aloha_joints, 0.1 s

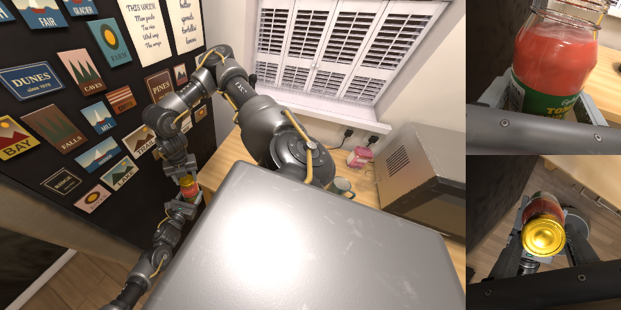R joints 102 47 -117 126 -70 -5 -146, 416 -310 193, 0 0 -100, -73 -68 0, 59. L joints 41 -12 -103 55 15 9 -130, 419 -320 78, 19 -97 -13, -98 -19 0, 74. Torso joints 933. Camera 87 -73 728, 30 -61 -73, -90 -44 0
[0.716, -0.208, -1.793, 0.956, 0.268, 0.162, -2.266, 0.67, 1.775, 0.815, -2.051, 2.202, -1.220, -0.081, -2.551, 0.54, 0.933]

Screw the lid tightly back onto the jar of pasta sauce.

[0.716, -0.206, -1.793, 0.964, 0.270, 0.159, -2.267, 0.58, 1.773, 0.814, -2.051, 2.201, -1.220, -0.081, -2.552, 0.45, 0.933]
